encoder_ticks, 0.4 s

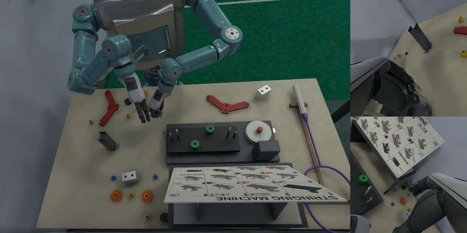R joints 84 18 -43 103 41 -115 51, 556 -110 318, 0 0 -100, 100 0 0, 96, tips 15 -12 123, 21 106 124, 4 106 125. L joints 87 17 -84 99 61 -61 30, 493 -62 143, 0 -1 -100, -57 82 -1, 11, tips 15 -33 124, 23 -59 125, 6 -59 125. Torso joints 248. Base. Camera 990 -58 972, -47 6 -88, 29 95 -9
3008,2258,1555,3220,2520,734,2633,96,15,-12,123,21,106,124,4,106,125,3041,2246,1095,3179,2739,1356,2385,11,15,-33,124,23,-59,125,6,-59,125,248,0,0,2048

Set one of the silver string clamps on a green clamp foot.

3008,2258,1555,3220,2519,734,2633,96,15,-12,123,21,106,124,4,106,125,3064,2356,1119,3168,2731,1330,2457,0,18,-52,117,22,-48,121,6,-51,121,248,0,0,2048
